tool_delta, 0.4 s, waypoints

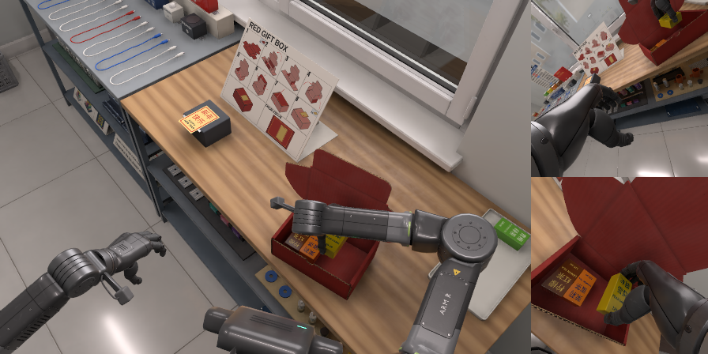R 163 987 598, 14 98 -10, 58 0 82, 80, tips 15 0 125, 21 95 126, 4 95 125, -13 95 121, -27 93 107. L -277 945 496, 10 98 15, -54 18 -82, 65, tips 15 -7 124, 21 -86 126, 4 -86 125, -13 -87 122, -28 -90 109. Base. Camera 1115, -1 78 63, 100 1 0

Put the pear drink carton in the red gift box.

R502507535500500500485t499519500i499491501m500494500r500497500 L499500500500500500501t500500500i500500500m500500500r500500500l500501500 B500500500
